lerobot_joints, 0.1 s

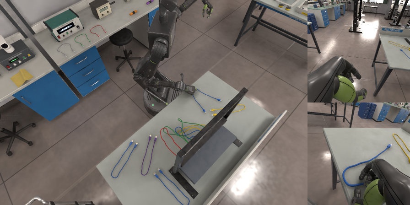R joints -20 14 19 123 47 -76 -10, 321 -248 0, -7 33 -94, 98 18 -1, 11, tips 17 29 106, 18 65 108, 6 44 75, -10 40 66, -22 39 60. L joints -4 55 47 103 103 -101 10, 331 420 286, -11 -63 -77, -99 17 0, 14, tips 15 -26 124, 15 -67 125, 6 -44 74, -10 -40 66, -21 -39 60. Torso joints 449. Base. Camera 304 -1152 1322, -18 47 -87, 96 26 -6
{"right_j1.pos": -20.1, "right_j2.pos": 13.9, "right_j3.pos": 18.6, "right_j4.pos": 123.4, "right_j5.pos": 46.6, "right_j6.pos": -76.0, "right_j7.pos": -10.1, "right_grip.pos": 11, "right_thumb_x.pos": 17.4, "right_thumb_y.pos": 28.8, "right_thumb_z.pos": 106.5, "right_index_x.pos": 17.6, "right_index_y.pos": 65.5, "right_index_z.pos": 107.8, "right_middle_x.pos": 6.5, "right_middle_y.pos": 43.5, "right_middle_z.pos": 74.5, "right_ring_x.pos": -9.8, "right_ring_y.pos": 40.1, "right_ring_z.pos": 65.7, "right_little_x.pos": -21.7, "right_little_y.pos": 39.0, "right_little_z.pos": 59.6, "left_j1.pos": -3.5, "left_j2.pos": 55.4, "left_j3.pos": 47.0, "left_j4.pos": 103.2, "left_j5.pos": 102.7, "left_j6.pos": -101.1, "left_j7.pos": 10.3, "left_grip.pos": 15, "left_thumb_x.pos": 14.8, "left_thumb_y.pos": -26.2, "left_thumb_z.pos": 124.3, "left_index_x.pos": 15.2, "left_index_y.pos": -66.7, "left_index_z.pos": 125.1, "left_middle_x.pos": 6.1, "left_middle_y.pos": -43.6, "left_middle_z.pos": 74.5, "left_ring_x.pos": -9.7, "left_ring_y.pos": -40.2, "left_ring_z.pos": 66.3, "left_little_x.pos": -21.5, "left_little_y.pos": -39.0, "left_little_z.pos": 59.7, "t1.pos": 449.3, "forward.pos": 0.0, "left.pos": 0.0, "turn_left.pos": 0.0}

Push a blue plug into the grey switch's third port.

{"right_j1.pos": -19.9, "right_j2.pos": 14.2, "right_j3.pos": 18.7, "right_j4.pos": 124.1, "right_j5.pos": 46.7, "right_j6.pos": -76.8, "right_j7.pos": -9.4, "right_grip.pos": 11, "right_thumb_x.pos": 17.4, "right_thumb_y.pos": 28.9, "right_thumb_z.pos": 106.4, "right_index_x.pos": 18.0, "right_index_y.pos": 65.7, "right_index_z.pos": 107.8, "right_middle_x.pos": 6.5, "right_middle_y.pos": 43.6, "right_middle_z.pos": 74.7, "right_ring_x.pos": -9.8, "right_ring_y.pos": 40.0, "right_ring_z.pos": 65.0, "right_little_x.pos": -21.5, "right_little_y.pos": 39.3, "right_little_z.pos": 59.4, "left_j1.pos": -3.5, "left_j2.pos": 55.4, "left_j3.pos": 47.0, "left_j4.pos": 103.2, "left_j5.pos": 102.7, "left_j6.pos": -101.1, "left_j7.pos": 10.3, "left_grip.pos": 15, "left_thumb_x.pos": 14.6, "left_thumb_y.pos": -25.5, "left_thumb_z.pos": 123.9, "left_index_x.pos": 14.5, "left_index_y.pos": -66.6, "left_index_z.pos": 125.1, "left_middle_x.pos": 5.9, "left_middle_y.pos": -43.5, "left_middle_z.pos": 74.0, "left_ring_x.pos": -9.7, "left_ring_y.pos": -40.4, "left_ring_z.pos": 65.6, "left_little_x.pos": -21.1, "left_little_y.pos": -38.8, "left_little_z.pos": 59.0, "t1.pos": 449.3, "forward.pos": 0.0, "left.pos": 0.0, "turn_left.pos": 0.0}
